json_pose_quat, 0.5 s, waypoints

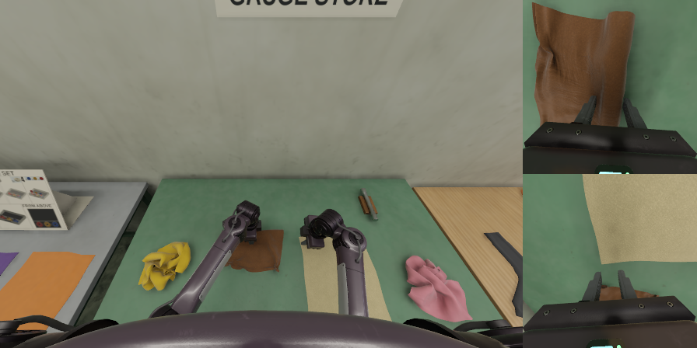R 405 -175 942, 14 17 -98, -99 3 -14, 30. L 433 43 899, 0 -1 -100, 100 5 0, 49. Base. Head 0 49. Camera 133 -1 1653, 66 0 -75, 0 -100 0
{"right": {"position": [0.405, -0.175, 0.942], "rotation": [0.111, -0.698, 0.707, 0.012], "gripper": 0.030}, "left": {"position": [0.433, 0.043, 0.899], "rotation": [0.001, 0.688, 0.726, -0.003], "gripper": 0.049}, "base": [0.000, 0.000, 0.000], "head": [-0.002, 0.849]}

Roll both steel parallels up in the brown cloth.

{"left": {"position": [0.434, 0.043, 0.898], "gripper": 0.038}, "head": [-0.004, 0.847]}
